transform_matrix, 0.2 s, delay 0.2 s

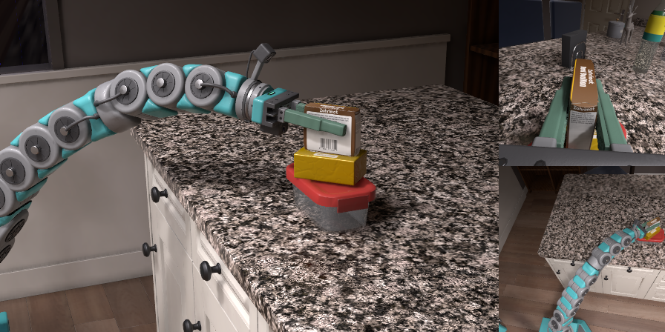R 675 -538 1061, 64 -76 -14, -76 -64 0, 24. Camera 167 -1603 1409, 30 90 -33, 95 -33 -3
matrix: 0.091 -0.765 0.638 0.675 -0.103 -0.645 -0.758 -0.538 0.991 0.003 -0.137 1.061; gripper: 0.024

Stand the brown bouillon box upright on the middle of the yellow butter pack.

matrix: 0.090 -0.765 0.638 0.675 -0.103 -0.644 -0.758 -0.537 0.991 0.003 -0.137 1.061; gripper: 0.048
